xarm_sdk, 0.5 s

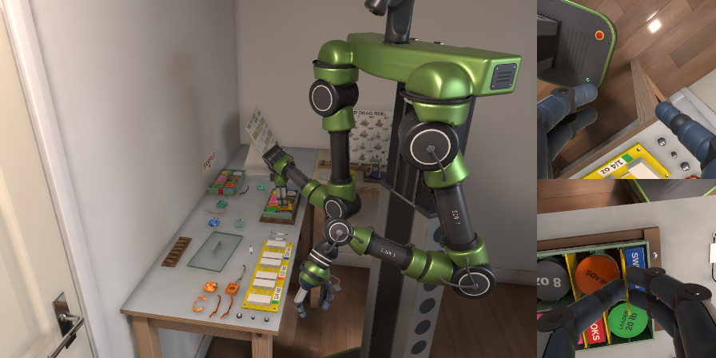R 137 -493 73, -7 15 -99, 52 85 10, 0, tips 0 -8 144, 12 6 146, -12 6 146. L 302 140 97, 0 0 -100, 97 25 0, 52, tips 0 35 145, 12 -34 147, -12 -34 147. Base. Camera 701 914 893, -30 -86 -42, -94 33 -1
right.set_servo_cartesian([137.3, -493.4, 72.6, 174.5, -7.9, 149.1])
right.set_gripper_position(0)
right.move_thumb(0.0, -7.6, 144.4)
right.move_index(11.5, 6.1, 146.1)
right.move_middle(-11.5, 6.5, 146.3)
left.set_servo_cartesian([302.5, 139.6, 97.5, 179.9, 0.0, 104.5])
left.set_gripper_position(354)
left.move_thumb(0.0, 35.4, 145.4)
left.move_index(11.5, -34.2, 146.6)
left.move_middle(-11.5, -34.2, 146.6)
base.move(0.0, 0.0, 0.0)

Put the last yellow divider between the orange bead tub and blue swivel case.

right.set_servo_cartesian([135.8, -493.3, 63.8, 174.3, -5.0, 149.1])
right.move_thumb(0.0, 3.3, 139.7)
right.move_index(11.5, -3.3, 141.6)
right.move_middle(-11.5, -1.7, 142.5)
left.set_servo_cartesian([302.3, 139.7, 97.5, 180.0, 0.1, 104.5])
left.move_thumb(0.0, 35.6, 145.4)
left.move_index(11.5, -33.8, 146.5)
left.move_middle(-11.5, -33.8, 146.6)
base.move(0.1, -0.2, 0.0)
